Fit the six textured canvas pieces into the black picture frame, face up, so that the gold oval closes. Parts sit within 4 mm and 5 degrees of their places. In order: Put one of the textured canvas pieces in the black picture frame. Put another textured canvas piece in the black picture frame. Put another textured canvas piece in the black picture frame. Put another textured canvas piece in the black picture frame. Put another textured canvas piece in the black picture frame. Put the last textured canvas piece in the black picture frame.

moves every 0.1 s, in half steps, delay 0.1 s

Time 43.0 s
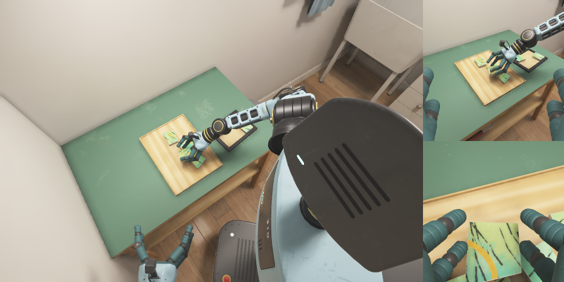C560 R473742376423560479474500597052t519466631i519534631m481535631r481465631e575664384 L472665276499534594600500500112t519566631i519434631m481434631r481566631e524670173

R593484581500548502500m500496500
R594488583500548502500r500504500
R594492583500548500500
R594496585500548500500
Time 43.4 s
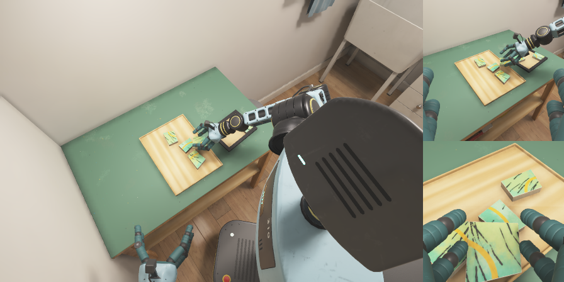C560 R488739391420559501502501600052t519466631i519534631m481535631r481465631e589658380 L472665276499534594600500500112t519566631i519434631m481434631r481566631e524670173

R596502583500548500500r500505500
R596506585502550500500m500495500
R596510583502550500500
R596512585502550500500
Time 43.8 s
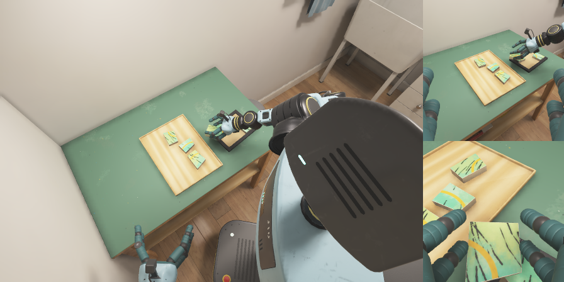C560 R504739406423560524530501595052t519466631i519534631m481535631r481465631e599657371 L472665276499534594600500501112t519566631i519434631m481434631r481566631e524670173

R596518585500550500500
R596522583500548500500r500505499
R591526577500546500500
R583528571502544500500m500494500
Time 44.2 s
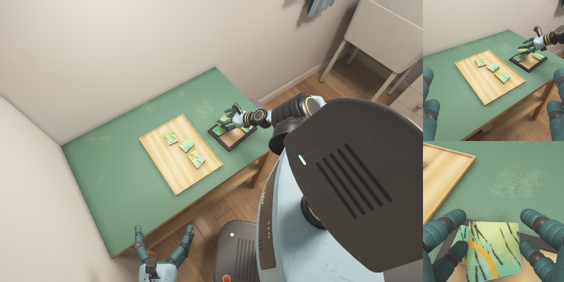C560 R520742421433560544555501583052t519466631i519534631m481535631r481465631e603659363 L472665276499534594600500501112t519566631i519434631m481434631r481566631e524670173

R567526557502536500500r500505499
R552524542500526500500m500494499
R530516521r500506499
Rm500494499
